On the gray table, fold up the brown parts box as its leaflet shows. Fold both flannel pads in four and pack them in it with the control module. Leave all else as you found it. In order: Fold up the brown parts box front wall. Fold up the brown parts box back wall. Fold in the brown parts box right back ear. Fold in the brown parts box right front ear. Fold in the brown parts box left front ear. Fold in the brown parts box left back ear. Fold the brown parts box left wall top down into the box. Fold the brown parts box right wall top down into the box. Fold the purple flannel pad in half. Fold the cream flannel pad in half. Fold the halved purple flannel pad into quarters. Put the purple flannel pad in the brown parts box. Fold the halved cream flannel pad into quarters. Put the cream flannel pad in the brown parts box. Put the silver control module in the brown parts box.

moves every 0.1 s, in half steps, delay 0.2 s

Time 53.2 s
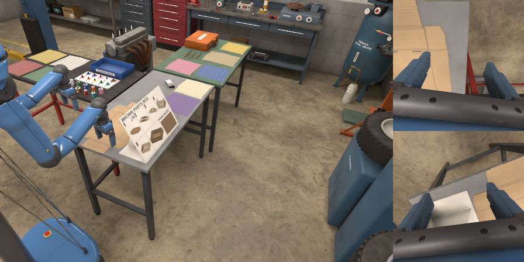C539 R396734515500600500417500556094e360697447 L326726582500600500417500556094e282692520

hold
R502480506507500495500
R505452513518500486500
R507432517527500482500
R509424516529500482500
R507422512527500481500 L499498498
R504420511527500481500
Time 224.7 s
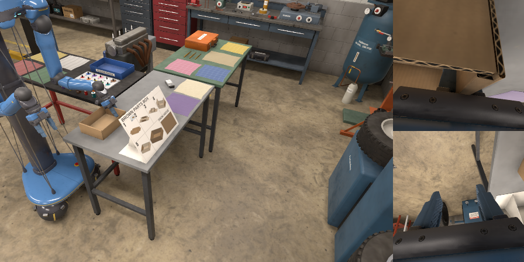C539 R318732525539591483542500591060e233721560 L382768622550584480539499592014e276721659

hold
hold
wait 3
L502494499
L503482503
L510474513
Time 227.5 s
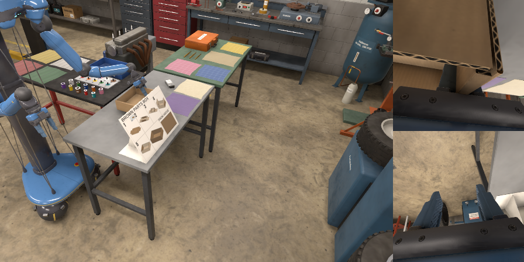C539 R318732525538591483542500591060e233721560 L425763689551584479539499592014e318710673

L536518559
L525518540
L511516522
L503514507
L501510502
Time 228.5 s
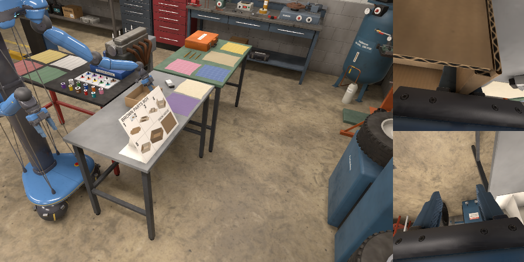C539 R318732525538591483542499591060e233721560 L435768705550584480539499592014e337693686

L499502498497500497518
hold
L499500498497500499522
L499498498
L500490500499500498526
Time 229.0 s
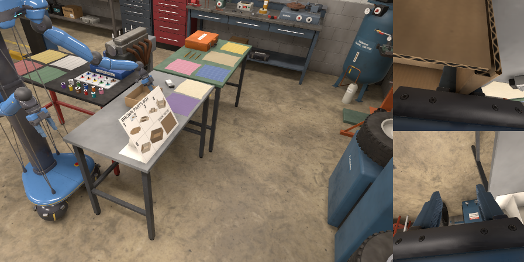C539 R318732525538591483542500591060e233721560 L435768705550584479539500592014e337693686

L496468501
L492448501
L486432503
L483424505500500500505
L476422499
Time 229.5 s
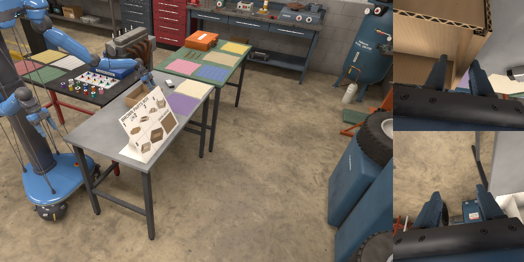C539 R318732525538591483542500591060e233721560 L434759705550584479539500592040e333696685

L470428489
L459452467
L452478444501502502503
L449492432501502504500
L450494430
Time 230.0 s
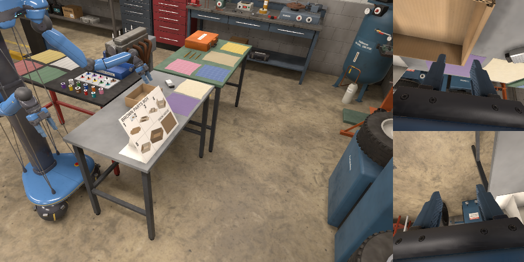C539 R318732525538591483542500591060e233721560 L425742701550584479539500592048e325704681

L448494430499500503500
L449492432500502504500
L449492432
L449494432501502504504
L449492432
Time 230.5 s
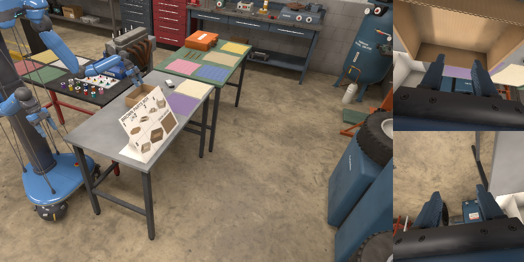C539 R318732525538591483542500591060e233721560 L411740682548586480539500592048e312713671

L452492433501500502505
L450492434500500504500
L450492434500502504500
L449492432
L449492432501502502500
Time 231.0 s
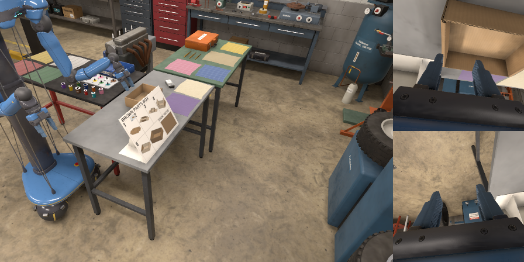C539 R318732525538591483542500591060e233721560 L396737663545587481540500592053e299718663

L450492434501502504500
L450492434501500504504
L450492434501500504500
L450492434500502504505
L449492432
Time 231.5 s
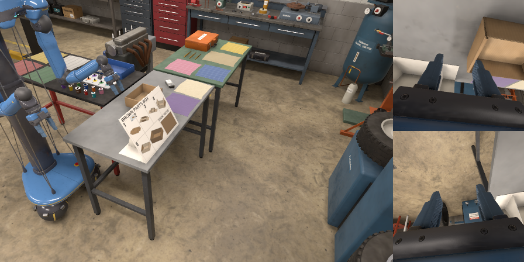C539 R318732525538591483542500591060e233721560 L382735645543588482540499591053e287720658

L450492434501500502506
L450492434501500504500
L449492432500502504500
L449492432
L454492439501502502500
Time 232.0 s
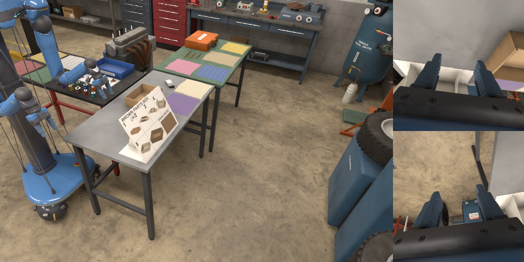C539 R318732525538591483542500591060e233721560 L368733626540590482541500591059e279721658

L471494464
L491498489
hold
hold
hold
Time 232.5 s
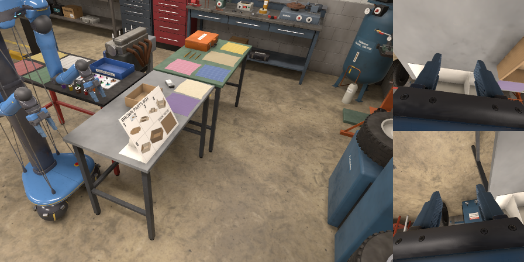C539 R318732525538591483542500591060e233721560 L360732616539590483542499591059e277721658

hold
L497498499
hold
L498498501
hold
hold
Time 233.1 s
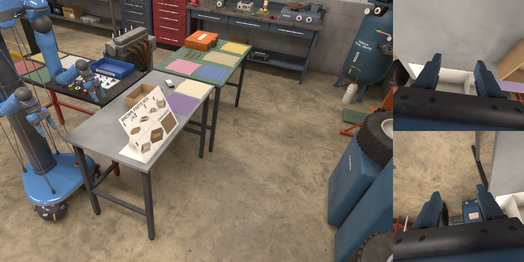C539 R318732525538591483542500591060e233721560 L360731616539590482542500591059e277721658

hold
B500499500
B500495500
B501489500
B501483501
B501478501
B501473500
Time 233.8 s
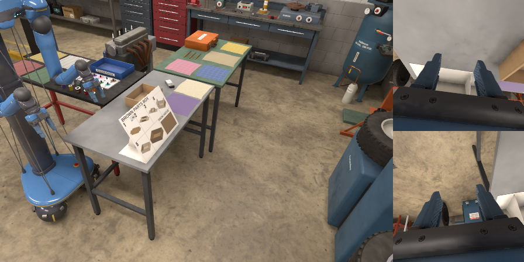C539 R317731523538591482542500591060e232721558 L359732614539590482542500591059e276721656

B502468500
B502463501
B502458501
B502454501
B503451501
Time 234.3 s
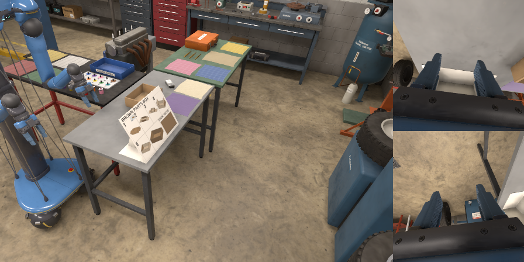C539 R311732506538591483542500591060e226721543 L352732597539590482542500591059e270721641

B503448501
B503445501
B503443502
B503441502
B503439501
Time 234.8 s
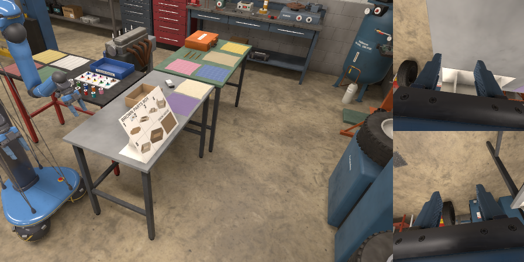C539 R301732479539591483541500591060e216721517 L342731571539590482541500591059e260721615

B504437501
B504437501
B503437501
B503438501
R499498503 B503439502
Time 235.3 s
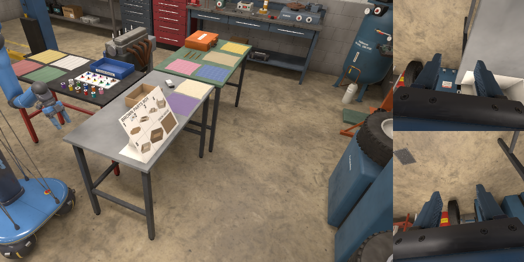C539 R290732451539591483541500591060e204721485 L331731542539590483541500591059e248721584

B503441502
B503443501
B503445501
B503448501
B503451501
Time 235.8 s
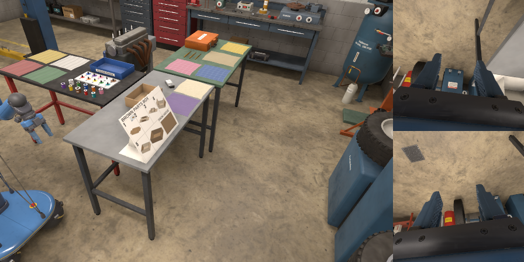C539 R277732417539591483540499592060e193721454 L317731508539590483540500592059e235721553

B503455501
B502459501
B502464501
B502469501
B501473500
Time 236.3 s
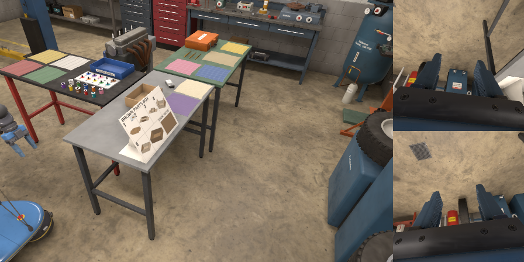C539 R270732395539591484540499592060e184721429 L309731487539590483540500592059e226721528

B501478500
B501484500
B501490500
B500495500
hold
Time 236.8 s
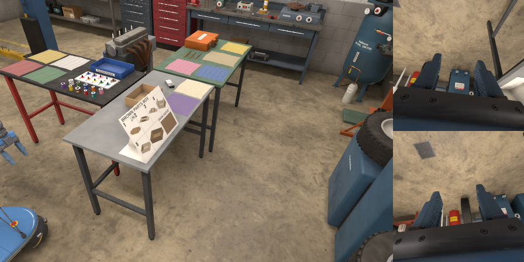C539 R265732382539591484540499592060e179721416 L304731474540590483540500592059e221721515

B502501500
B504500500
B506500500
B507499500
B509500500
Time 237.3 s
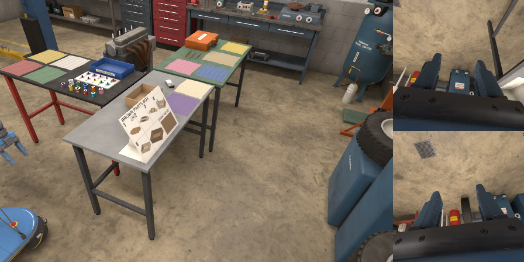C539 R265731382539591483540500592060e179721414 L305731473539590483540500592059e221721513

B511500500
B513500500
B514500500
B516500500
B517500500
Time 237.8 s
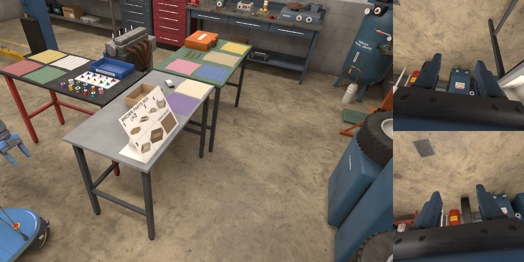C539 R271731379539591484540500592060e184721412 L310731470539590483540500592059e226721511

B519500500
B521500500
B522500500
B523500500
B525500500
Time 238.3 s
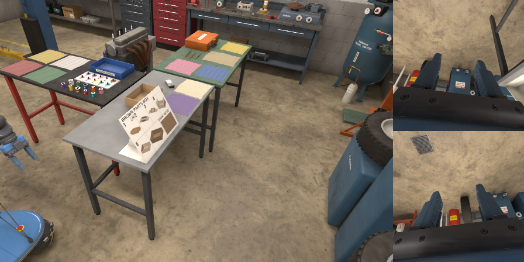C539 R280731375539591484540500592060e193721408 L320731466539590483540500592059e236721507

B527500500
B528500500
B529500500
B531500501
B532500501
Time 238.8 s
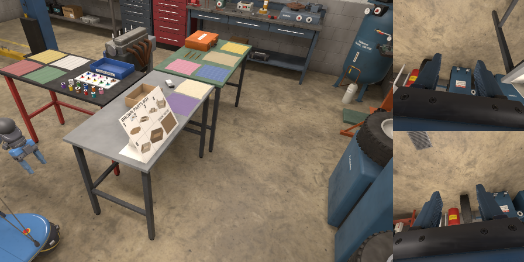C539 R294732369539591484540500592060e206721403 L334731460539590483540500592059e249721502

B533500500
B534500499
B535500500
B536500500
B537500500
